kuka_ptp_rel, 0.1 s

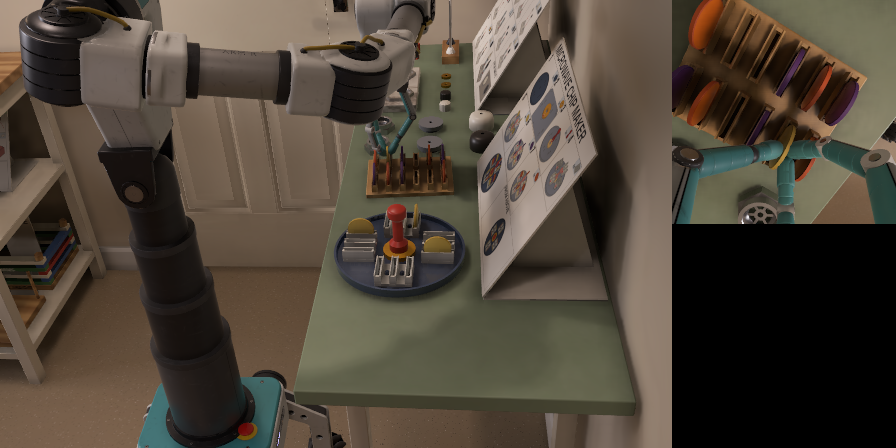R joints 76 -8 -90 74 -105 88 80, 410 237 913, 0 0 -100, -100 -2 0, 3, tips 0 -7 199, 6 5 199, -6 6 199. Torso joints 430. Base. Camera 498 -1119 1680, -12 81 -57, 99 9 -9

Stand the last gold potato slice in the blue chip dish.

PTP_REL {A1 0.78, A2 0.22, A3 0.61, A4 0.72, A5 0.60, A6 0.80, A7 0.33}
GRIP(0.0)
SET_thumb({thumb_x 0.0, thumb_y -0.9, thumb_z 0.8})
SET_middle({middle_x 0.5, middle_y -1.4, middle_z 0.1})
